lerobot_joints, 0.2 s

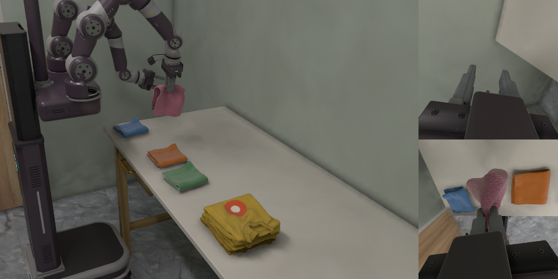R joints 5 17 15 107 21 44 -22, 424 -166 1062, 0 25 -97, 2 -97 -25, 10. L joints 0 15 80 75 -1 -60 -89, 547 182 962, 94 -2 -35, -35 -1 -94, 43. Torso joints 773. Base. Camera -290 -1797 1648, 44 79 -42, 88 -48 3
{"right_j1.pos": 5.1, "right_j2.pos": 17.1, "right_j3.pos": 15.3, "right_j4.pos": 107.1, "right_j5.pos": 21.0, "right_j6.pos": 43.6, "right_j7.pos": -22.0, "right_grip.pos": 11, "left_j1.pos": -0.4, "left_j2.pos": 14.6, "left_j3.pos": 80.4, "left_j4.pos": 75.0, "left_j5.pos": -1.2, "left_j6.pos": -59.9, "left_j7.pos": -88.5, "left_grip.pos": 46, "t1.pos": 772.6, "forward.pos": 0.0, "left.pos": 0.0, "turn_left.pos": 0.0}

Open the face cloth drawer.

{"right_j1.pos": 5.3, "right_j2.pos": 16.7, "right_j3.pos": 15.4, "right_j4.pos": 107.5, "right_j5.pos": 21.2, "right_j6.pos": 43.5, "right_j7.pos": -22.3, "right_grip.pos": 6, "left_j1.pos": -0.5, "left_j2.pos": 14.2, "left_j3.pos": 80.6, "left_j4.pos": 75.4, "left_j5.pos": -1.0, "left_j6.pos": -60.2, "left_j7.pos": -88.6, "left_grip.pos": 46, "t1.pos": 772.6, "forward.pos": -4.5, "left.pos": -2.3, "turn_left.pos": 0.0}
